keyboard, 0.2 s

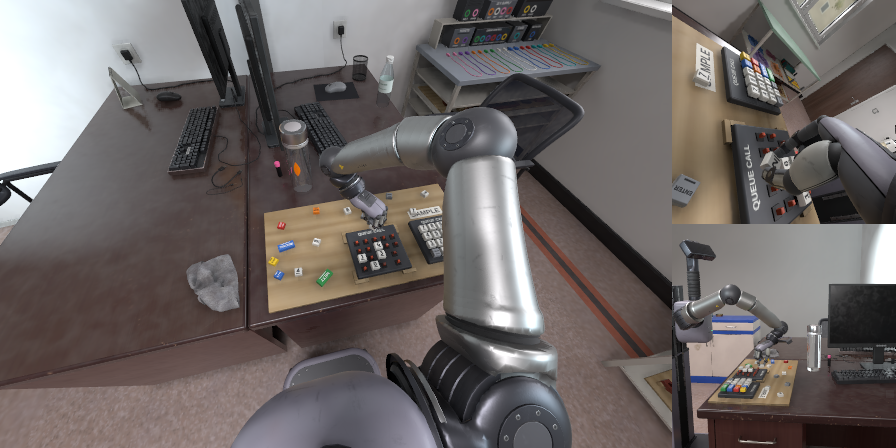R 105 498 347, 14 99 -10, 80 -17 -58, 9, tips 13 22 104, 13 50 106, 6 38 54, -9 35 49. Base. Camera 573, 0 82 57, 100 0 0

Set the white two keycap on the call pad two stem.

> a4 s30 e15 x9
